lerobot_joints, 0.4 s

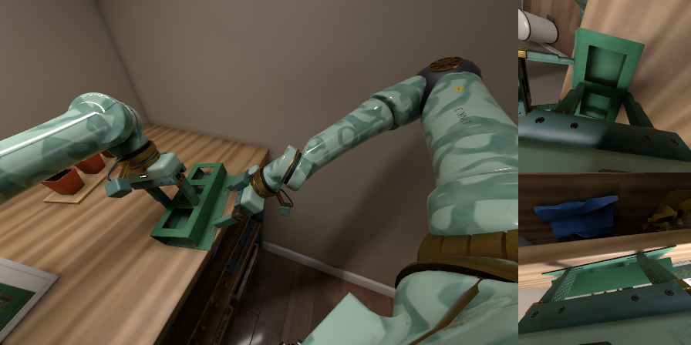R joints -49 124 44 137 43 -32 72, 480 -131 15, 49 56 -67, -75 66 0, 110. L joints 104 10 -84 78 137 -107 62, 520 -34 51, -18 -22 -96, 63 72 -29, 70. Torso joints 202. Base. Camera 198 -46 381, 62 -41 -67, -56 -83 0
{"right_j1.pos": -48.6, "right_j2.pos": 123.5, "right_j3.pos": 44.1, "right_j4.pos": 137.1, "right_j5.pos": 43.0, "right_j6.pos": -32.2, "right_j7.pos": 72.2, "right_grip.pos": 100, "left_j1.pos": 104.5, "left_j2.pos": 9.6, "left_j3.pos": -83.7, "left_j4.pos": 77.7, "left_j5.pos": 137.1, "left_j6.pos": -107.0, "left_j7.pos": 61.6, "left_grip.pos": 64, "t1.pos": 202.3, "forward.pos": 0.0, "left.pos": 0.0, "turn_left.pos": 0.0}

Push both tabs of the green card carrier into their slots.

{"right_j1.pos": -49.1, "right_j2.pos": 123.9, "right_j3.pos": 44.1, "right_j4.pos": 137.0, "right_j5.pos": 42.8, "right_j6.pos": -32.9, "right_j7.pos": 72.4, "right_grip.pos": 100, "left_j1.pos": 107.0, "left_j2.pos": 6.8, "left_j3.pos": -85.9, "left_j4.pos": 79.9, "left_j5.pos": 135.5, "left_j6.pos": -107.0, "left_j7.pos": 66.1, "left_grip.pos": 63, "t1.pos": 201.8, "forward.pos": 0.0, "left.pos": 0.1, "turn_left.pos": 0.0}
